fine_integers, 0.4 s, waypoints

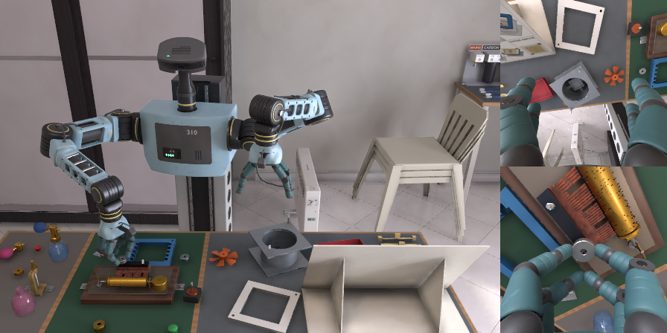R 503 -94 881, -1 0 -100, 90 -44 -1, 22, tips 19 -19 131, 19 19 131, -19 7 127, -19 -6 127. L 452 332 1122, 0 0 -100, 0 -100 0, 112, tips 19 66 131, 19 -66 131, -19 -66 131, -19 66 131. Base. Camera 1536 478 1733, -88 -15 -45, -17 99 0
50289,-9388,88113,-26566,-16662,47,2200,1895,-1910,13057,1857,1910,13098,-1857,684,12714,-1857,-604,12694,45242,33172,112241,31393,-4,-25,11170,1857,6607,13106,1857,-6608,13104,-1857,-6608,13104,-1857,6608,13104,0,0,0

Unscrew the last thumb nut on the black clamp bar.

52023,-9332,88143,-15235,-27451,18,675,1796,-956,12759,1957,270,12451,-1857,415,12597,-1857,-354,12593,45224,33159,112248,31404,-4,-10,11170,1857,6607,13106,1857,-6608,13105,-1857,-6608,13104,-1857,6608,13104,12,-5,-1
